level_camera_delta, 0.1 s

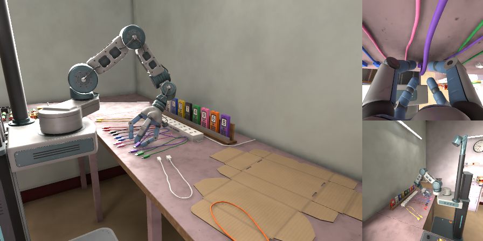R -183 380 946, -49 71 -52, 17 -50 -85, 42, tips 0 -33 158, 30 0 158, 0 28 156, -27 0 157. Base. Camera 416, 0 30 95, 100 -1 0

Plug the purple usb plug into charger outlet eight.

R500481499513500488498t500502499i500500500m500503501r497500501 B500500500
